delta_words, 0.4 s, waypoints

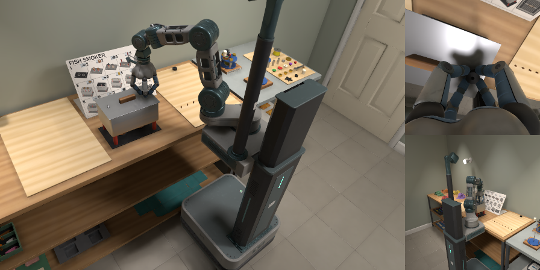R -200 858 1197, 1 100 -2, 98 0 17, 25, tips 0 -21 157, 21 0 157, 0 23 157, -22 0 157. Base. Camera 1063, 6 68 73, 100 -9 0

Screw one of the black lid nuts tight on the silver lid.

R right 1 up 1 ccw 27 tipleft 1 open 17t500490500i510500500m500510500r491500500 B500500500
